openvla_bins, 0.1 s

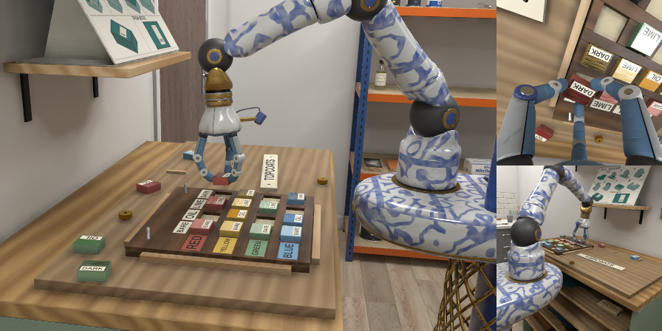R -53 18 1123, 6 98 21, -28 22 -93, 40, tips 0 -27 146, 24 14 147, -25 14 146. Base. Camera 418, 3 -96 -28

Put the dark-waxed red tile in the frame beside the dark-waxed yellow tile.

128 131 126 128 123 128 45 128 128 128 128 128 128 128 128 128 128 128 128
